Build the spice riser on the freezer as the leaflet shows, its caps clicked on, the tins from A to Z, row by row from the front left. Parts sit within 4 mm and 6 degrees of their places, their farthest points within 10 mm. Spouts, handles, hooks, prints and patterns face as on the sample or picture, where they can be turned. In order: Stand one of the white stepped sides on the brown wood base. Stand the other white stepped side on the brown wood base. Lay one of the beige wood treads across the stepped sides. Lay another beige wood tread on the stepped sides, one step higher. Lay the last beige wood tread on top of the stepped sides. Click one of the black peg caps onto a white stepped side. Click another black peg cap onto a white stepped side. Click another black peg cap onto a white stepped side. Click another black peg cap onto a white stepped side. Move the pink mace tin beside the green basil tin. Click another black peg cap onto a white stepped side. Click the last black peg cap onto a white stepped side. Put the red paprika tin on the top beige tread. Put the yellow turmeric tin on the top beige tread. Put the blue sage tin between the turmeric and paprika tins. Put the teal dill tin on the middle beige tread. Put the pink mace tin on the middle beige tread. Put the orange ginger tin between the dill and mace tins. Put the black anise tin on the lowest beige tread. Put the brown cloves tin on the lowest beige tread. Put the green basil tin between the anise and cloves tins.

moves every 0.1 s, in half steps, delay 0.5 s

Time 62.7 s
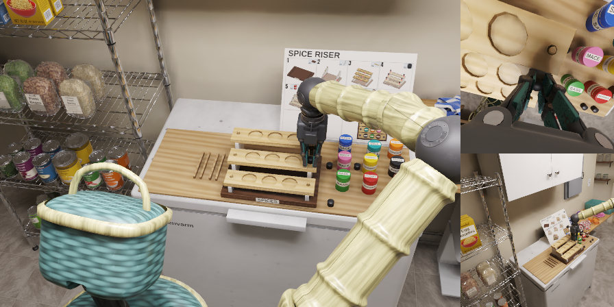C543 R542739491500600500597500476015e582639386

R498496501
R498482501
R498466501
R497450499e499488485
R501446496e502490480
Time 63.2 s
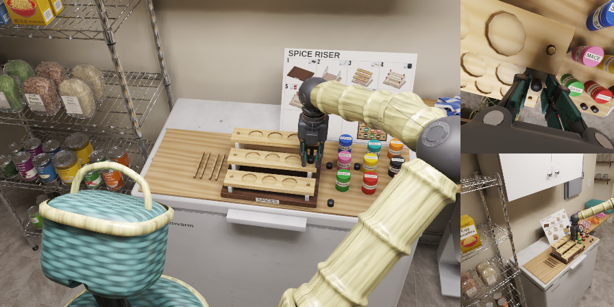C543 R542740491500600499597500476026e582639386

R517456488e508494474
R536474477e519500464
R559496463e536512452
R577512452e549522441
R584522448e552530437
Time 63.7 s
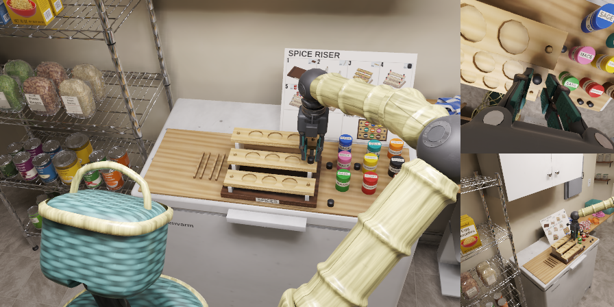C543 R543729490500600499597500476026e581636383

R585526447e552534436
R583532446e550538436
R581536447499500498500e547540439
R581540447e545544440
R580542449e543546441
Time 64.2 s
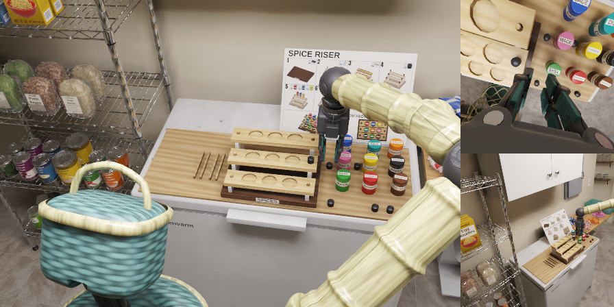C543 R561730479499600499597501476026e592641369

R576546450e540548444
R571550454e535548450
R557550463e529542462
R542546475e519532476
R523534486e511518488
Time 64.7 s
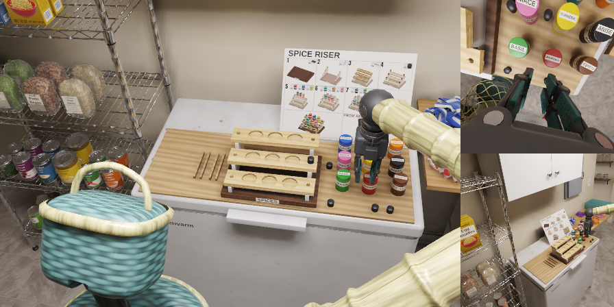C543 R583741464499600499597501476026e605653352

R506522494e506510498
R499508498
hold
hold
R498500501
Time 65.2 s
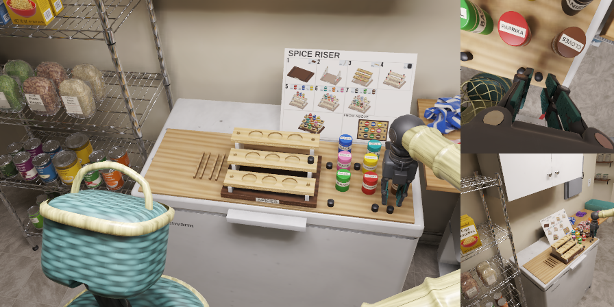C543 R595753457499600499597501476026e612663342

R498502501
R498512501
R496524499
R496534499502500499500
R498534501
R500526500e506512504
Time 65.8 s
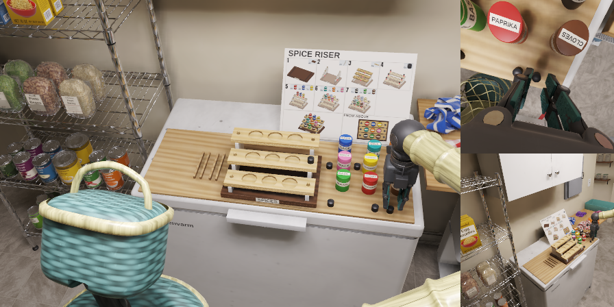C543 R595754457500600499597500476026e612664343

R500514500e504510501
Re503506501
R497500499
hold
R498500501500500500482
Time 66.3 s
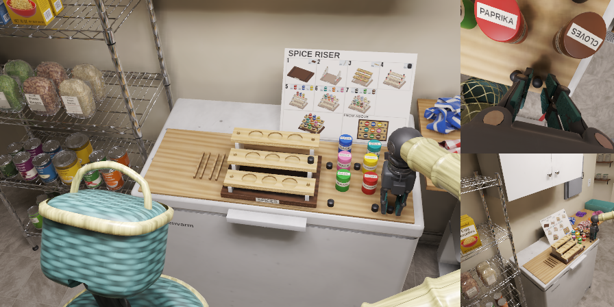C543 R595761457500600500597500476026e613665345

hold
hold
hold
R499494498
R500480500
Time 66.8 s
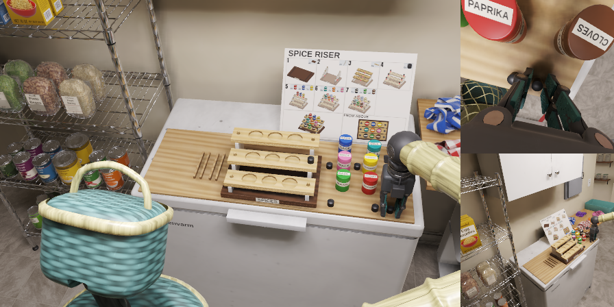C543 R595763457500600500597500476026e613666345

R496462501
R482444504e489478498
R467432509e484470503
R443432518e475456519
R420438526e466448535
